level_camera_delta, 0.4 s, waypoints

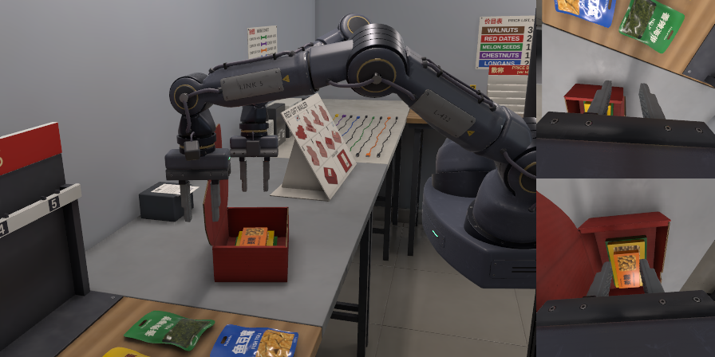R -40 395 1224, -1 99 -13, 100 0 -5, 40. L -131 353 932, 0 100 0, -100 0 5, 40. Base. Camera 545, -1 29 96, 100 2 0

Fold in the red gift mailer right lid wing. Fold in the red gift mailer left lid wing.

R493476611476500501500 L500500501 B500500500
